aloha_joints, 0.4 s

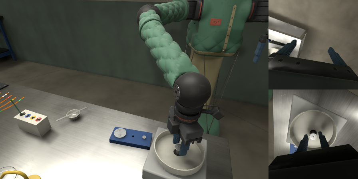R joints 94 23 -108 51 -77 79 -90, 1052 -226 98, 0 0 -100, 89 46 0, 36. L joints 99 34 -87 101 98 -96 68, 772 67 298, 0 0 -100, 0 100 0, 110. Torso joints 680. Camera 1417 -276 524, -82 -21 -53, -25 97 -1
[1.727, 0.588, -1.519, 1.759, 1.715, -1.679, 1.181, 1.00, 1.636, 0.393, -1.882, 0.894, -1.349, 1.376, -1.578, 0.33, 0.680]

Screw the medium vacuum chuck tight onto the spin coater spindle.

[1.731, 0.588, -1.517, 1.757, 1.719, -1.683, 1.180, 1.00, 1.622, 0.397, -1.839, 0.891, -1.380, 1.399, -2.485, 0.33, 0.676]
